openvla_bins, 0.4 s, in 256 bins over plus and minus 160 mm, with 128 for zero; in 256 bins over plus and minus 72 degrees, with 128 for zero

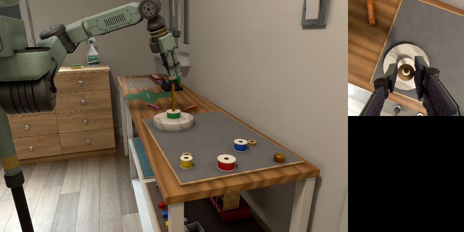R -6 -168 996, 30 82 49, 60 24 -76, 27. Base. Camera 369, -2 -95 -31

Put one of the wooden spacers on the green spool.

129 138 131 128 128 128 52 128 128 128
